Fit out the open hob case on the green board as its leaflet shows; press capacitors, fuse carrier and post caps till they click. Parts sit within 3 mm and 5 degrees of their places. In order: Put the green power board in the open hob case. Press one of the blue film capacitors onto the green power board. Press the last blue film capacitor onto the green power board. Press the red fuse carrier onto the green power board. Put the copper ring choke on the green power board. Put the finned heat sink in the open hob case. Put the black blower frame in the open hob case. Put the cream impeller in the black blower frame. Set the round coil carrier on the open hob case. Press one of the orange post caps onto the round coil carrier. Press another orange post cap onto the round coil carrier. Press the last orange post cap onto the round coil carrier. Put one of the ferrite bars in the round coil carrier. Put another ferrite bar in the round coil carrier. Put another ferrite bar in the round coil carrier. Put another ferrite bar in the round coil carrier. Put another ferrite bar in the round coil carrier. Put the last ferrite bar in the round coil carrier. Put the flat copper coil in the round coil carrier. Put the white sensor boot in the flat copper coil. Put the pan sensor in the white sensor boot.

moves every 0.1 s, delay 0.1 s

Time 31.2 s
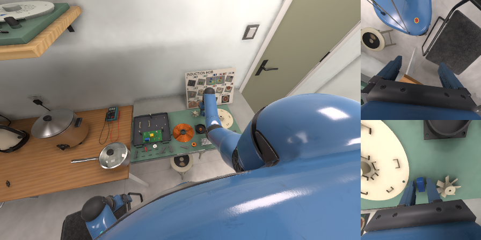C555 R550699404500600500403500477030e547636325 L426693248500600500422500438094e477643188

hold
hold
hold
hold
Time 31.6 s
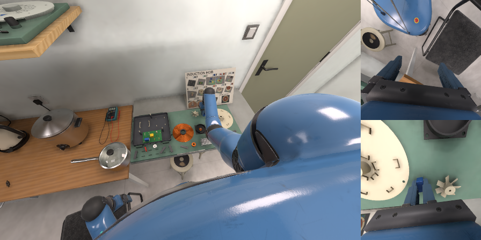C555 R550699404500600500403500477015e547636325 L426693248500600500422500438094e477643188

hold
R500493500
R498486499500499500500
R490479496500496500500
R481474492500492500500
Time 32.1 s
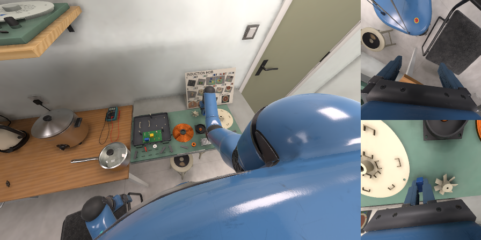C555 R549695404500600500403500476015e547636324 L426693248500600500422500438094e477643187

R469478486500488500500
R459486482500484500500
R454492480500482500500
R454494480499482500500
